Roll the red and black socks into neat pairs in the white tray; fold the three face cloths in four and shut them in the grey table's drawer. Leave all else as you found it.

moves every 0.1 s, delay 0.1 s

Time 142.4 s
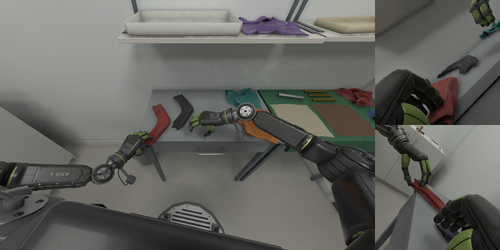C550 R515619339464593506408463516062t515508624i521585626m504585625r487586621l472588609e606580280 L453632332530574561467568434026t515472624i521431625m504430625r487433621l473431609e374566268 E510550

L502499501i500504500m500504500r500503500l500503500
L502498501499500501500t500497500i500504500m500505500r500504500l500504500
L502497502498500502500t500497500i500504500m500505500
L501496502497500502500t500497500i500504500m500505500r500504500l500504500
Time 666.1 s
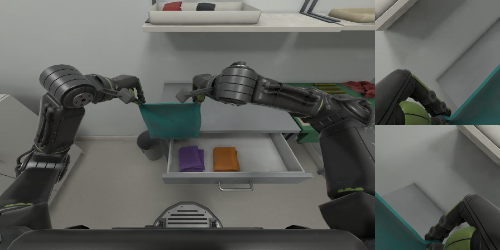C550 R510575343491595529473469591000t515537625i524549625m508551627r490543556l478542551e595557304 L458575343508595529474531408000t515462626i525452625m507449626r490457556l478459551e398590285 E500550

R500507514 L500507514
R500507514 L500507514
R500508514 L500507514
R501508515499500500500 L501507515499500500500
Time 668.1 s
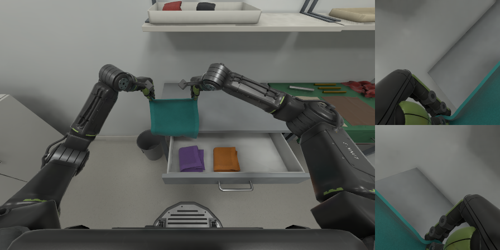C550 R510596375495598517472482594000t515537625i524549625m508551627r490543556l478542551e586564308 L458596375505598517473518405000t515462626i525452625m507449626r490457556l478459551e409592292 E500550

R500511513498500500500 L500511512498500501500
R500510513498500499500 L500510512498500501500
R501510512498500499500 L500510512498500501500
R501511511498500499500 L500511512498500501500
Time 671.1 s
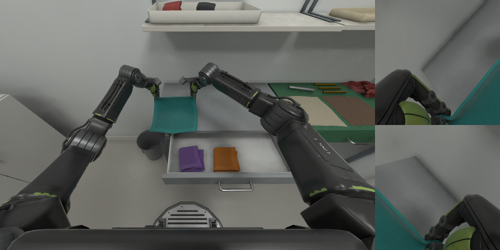C550 R510608395497599510472489595000t515537625i524549625m508551627r490543556l478542551e572566311 L458608394503599510473511404000t515462626i525452625m507449626r490457556l478459551e421587300 E500550

R501490484502500501500 L500489484502500500500
R501490484503500501500 L500491484503500499500
R501492484504500501500 L500492485504500499500
R501492484504500501500 L500493484504500499500
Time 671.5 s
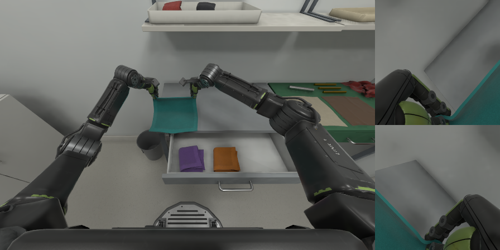C550 R510604389496599515472484595000t515537625i524549625m508551627r490543556l478542551e578566310 L458604388504599515473516405000t515462626i525452625m507449626r490457556l478459551e416590297 E500550

R501493484504500501500 L500492484504500499500
R501493484504500501500 L500492484504500499500
R501493484505500502500 L500493484505500498500
R501493483506500502500 L501493483506500498500
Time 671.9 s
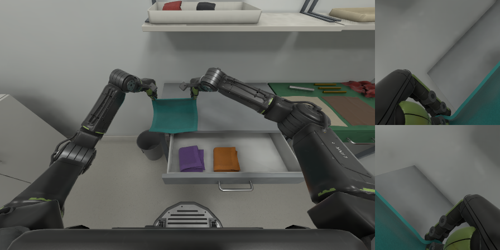C550 R510601383494597522472477593000t515537625i524549625m508551627r490543556l478542551e584567308 L458601382506597522474523406000t515462626i525452625m507449626r490457556l478459551e411594292 E500550

R501493483507500502500 L500494483506500498500
R501494483507500502500 L500494483507500498500
R501496483507500502500 L500495483507500498500
R501497482507500502500 L501496482508500498500
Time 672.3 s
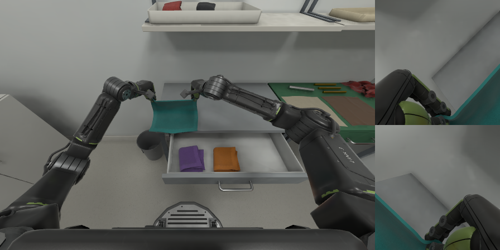C550 R510599376491594532473467590000t515537625i524549625m508551627r490543556l478542551e590570305 L458599376509594532475533409000t515462626i525452625m507449626r490457556l478459551e407598285 E500550

R501499482507500502500 L501499482508501498500
R501500482508500502500 L500501482507501498500
R500502482508500503500e509508492 L500502483507500498500
R500503482507500503500e510509491 L500503483507500498500
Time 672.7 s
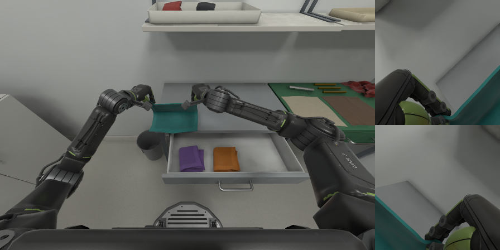C550 R510599368487589544475454585000t515537625i524549625m508551627r490543556l478542551e595575301 L458599368512589544476545414000t515462626i525452625m507448626r490457556l478459551e403603276 E500550

R501503483507499502500 L500503483508500498500
R501505483507500502500 L500504483508500498500
R500506483508500502500 L501506483507500498500
R500506484508500502500 L500506483507500498500
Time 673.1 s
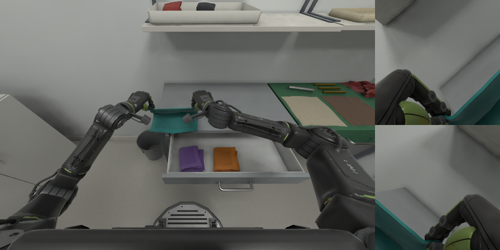C550 R510601362485584552476446580000t515537625i524549625m508551627r490543556l478542551e598581297 L458601362515584552477554419000t515462626i525452625m507448626r490457556l478459551e401608265 E500550

R501507484507500502500 L500507484508500498500
R501508484507500502500 L500508484508500498500e497509473
R501509485507500502500 L501509485507500498500e499509474
R501510486507500502500 L500509486507500499500
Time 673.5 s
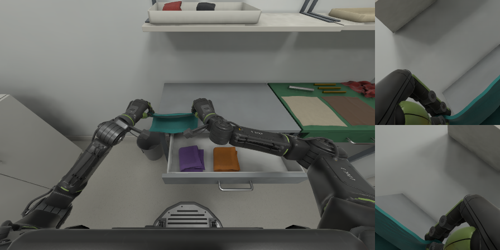C549 R510605356482576562478436573000t515537625i524549625m508551627r490543556l478542551e600587292 L458605355517576562479565427000t515462626i525452625m507448626r490457556l478459551e400612254 E500550

R500511487507500502500 L501510487507500498500
R500511488507500502500 L501512487506500498500
R501512489506500502500e502511489 L500513488506500498500
R501513490505500502500e502510490 L500513490505500499500
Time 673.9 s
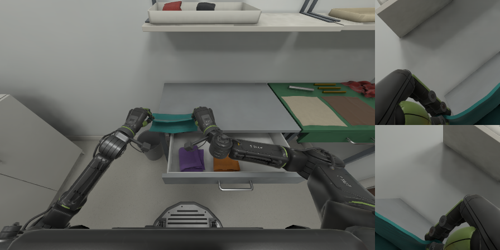C549 R510609352480570568480429568000t515537625i524549625m508551627r490543556l478542551e601593286 L458609351519570568481571432000t515462626i525452625m507448626r490457556l478459551e403617242 E500550

R500514491505500501500e501511490 L500514491505500499500
R500515491504500501500 L501515492504500499500
R500514493504500501500 L500515493504500499500
R501514495503500501500 L500513495503500499500
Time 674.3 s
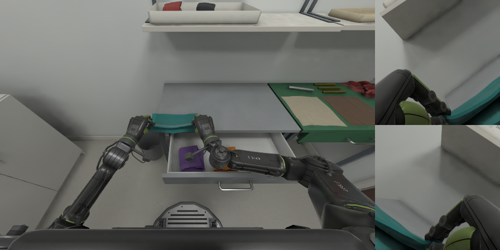C549 R510616348479565573481424563000t515537625i524549625m508551627r490543556l478542551e601598282 L458616348520565573482576437000t515462626i525452625m507448626r490457556l478459551e407620233 E500550

R500509498 L500509497
R500503499
hold
hold
L501499500
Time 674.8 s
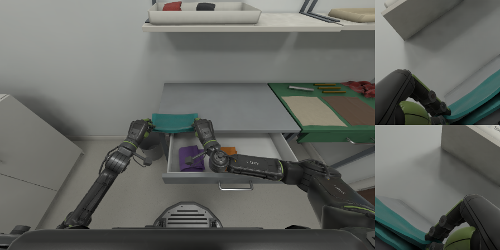C549 R510618348478565573482424562000t515537625i524549625m508551627r490543556l478542551e600600281 L458618347520565574483576438000t515462626i525452625m507448626r490457556l478459551e409621231 E500550

hold
hold
R501498501
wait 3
R500501499 L500500499
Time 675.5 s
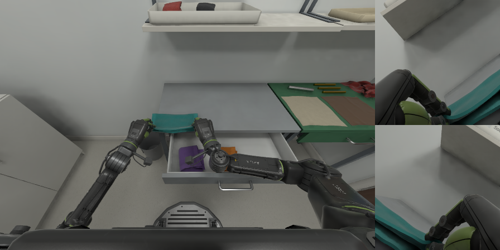C549 R510618348478565573482424562000t515537625i524549625m508551627r490543556l478542551e600599281 L458618347520565574483576438000t515462626i525452625m507448626r490457556l478459551e409621231 E500550

R500503498 L500502498
R500504497 L500503498
R500504497 L500504498
R500504497 L500504498
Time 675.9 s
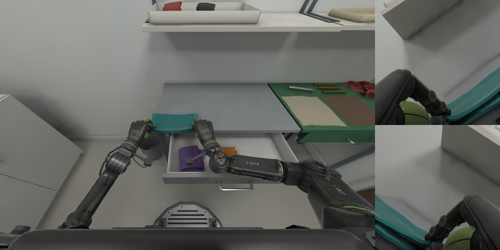C549 R510619347478565573482424562000t515537625i524549625m508551627r490543556l478542551e600600280 L458620347521565574483576438000t515462626i525452625m507448626r490457556l478459551e409621230 E500550

R500504497 L500503498
hold
hold
hold
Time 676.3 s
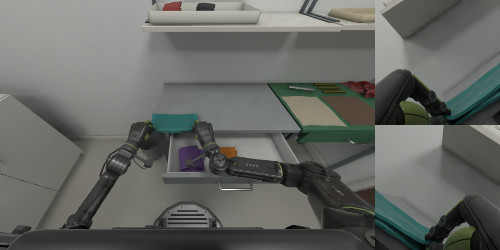C549 R510621347478565573482424562000t515537625i524549625m508551627r490543556l478542551e600601280 L458621346520565574483576438000t515462626i525452625m507448626r490457556l478459551e410621229 E500550

R500498501t501518494i498493497m498491495r500500501l500500501 L501499500t501481493i497507497m499508495r500500501l500500501
R500497502t501511497i499499499m498497497r500499502l500500503 L501498501t501489496i498502499m499503497r500501502
R500497502t500501498i500508500m499505498r500498505l501498506 L501497502t500500498i500493500m500495498r500501505l501502505
R500497501t500501499i500507501m500505499r500498508l501497507 Lm500496499r500502505l501502508
Rt501494499i499510499m500511499r500498507l500499503 L500498500t501506499i500485501m500490500
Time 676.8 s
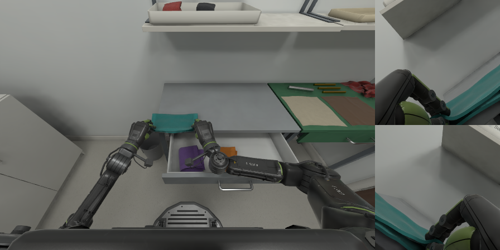C549 R510620347478565573482424562001t514538624i524554626m506555625r490541561l479540556e600600280 L458620347520565574483576438001t515462624i525447625m506445625r490458560l479461555e410621230 E500550

R500497500t501494500i500510499m500506500l500500502 L500497500i498489499m500493500r500500502
R500497498t500493500i500509500m500507500r500500502l500500502 L500497499t500508500i499491500m500493500r500500502
R500497497t500495500m500504500 L501497497t500505500m500496500r500500502
R501498495t500495500i500504500m500505500r500500501 L500497494t500505500i500497500m500496500r500500502
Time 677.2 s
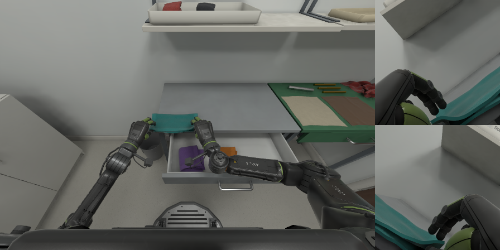C549 R510619347478565573482424562018t515531624i524564625m506563625r490540565l478539559e600600280 L458619346521565574483576438019t515470624i524436625m506437625r490459563l479461559e410621230 E500550

R501498493t500495500i500504500m500505500e502498500 L500497493t500505500i500496500m500495500r500500502
R500497492t500496500i500504500l501500500 L500497492
R500496492t500495500i500505500m500505500 L500497492t500505500i500495500m500495500r500501501
R501497493 L499497493r500501501
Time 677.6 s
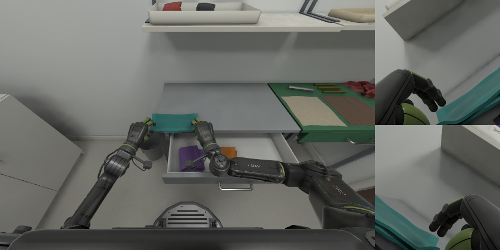C549 R510618343478565573482424562030t515525624i524569625m506569625r490540566l479539559e601600280 L458618343520565574483576438030t515475624i524431625m506431625r490459565l479461559e409621227 E500550

R501496494499500500500t500495500i500505500m500505500 L500496494499501500500t500505500i500495500m500495500
R502495495498500499500i500503500 L500494495498502501500i500497500
R502494495497500499500t500495500i500504500m500504500 L499493495497502501500t500505500i500496500m500496500
R503493495496500499500 L499493495496502501500
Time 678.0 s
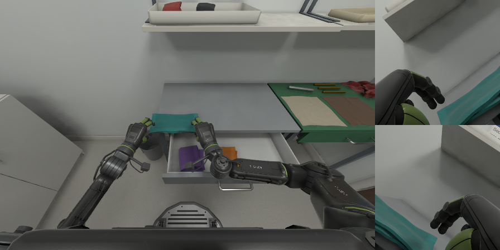C549 R511616341479567571481426565039t515520624i524574625m507574625r490540566l479539559e602599279 L457616341521567571481574436039t515480624i524426625m506426625r490460566l479461559e405618227 E500550

R503493495496500499500 L499493495496502501500
R502495497
hold
hold
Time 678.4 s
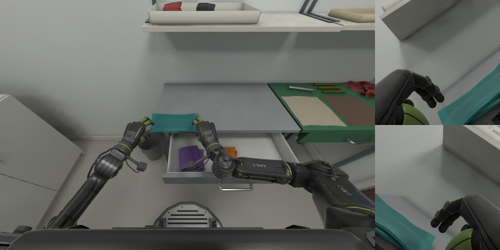C549 R512615340480569569480428567042t515518624i524575625m507575625r490540566l479539559e603598280 L457615340522569569479572434042t515482624i524425625m507425625r490460566l479461559e401616229 E500550

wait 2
R503497499499500500500t500498500i500503500m500502500 L496494502496503503500t500502500i500498500m500498500
R506494498498501499500t500495500i500505500m500505500 L491489504493506506500t500504500i500496500m500496500
R509492498497501499500t500496500 L488488505492508509500t500503500
R511493497497501499500t500495500i500504500m500504500 L488491506492509509500t500504500i500496500m500496500
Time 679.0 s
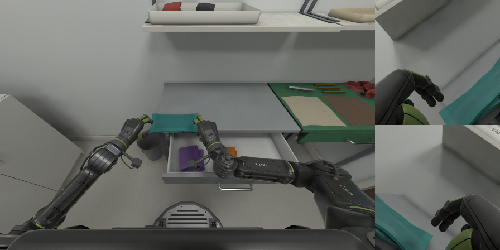C549 R514613339481571567480430569049t515515624i524579625m507579625r490540566l479539559e605596280 L454612341521576561468564430048t515485624i524422625m507422625r490460566l479461559e388605237 E500550

R513494497498501499500 L487493507494511509500
R515494498498501500500t500496500i500503500m500503500 L486495507497512509500t500503500i500497500m500497500
R515494498498502500500e512489497 L486497507499512508500
R515496498t500497500i500503500m500503500 L487500507500511507500t500502500i500498500m500498500
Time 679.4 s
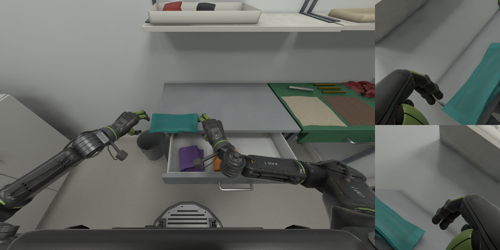C549 R520611338483574565481433571056t515511624i524582625m507582625r490540566l479539559e610593278 L448611343520582553449555434054t515488624i524418625m507418625r490460566l479461559e375584246 E500550

R515496498499501499500 L487502507501511506500
R515497498499501500500t500498500i500503500m500503500 L488503507502511505500t500502500i500498500m500498500
R512497499499501500500 L490502506502508504500i500499500
R509498499 L493502505502506503500
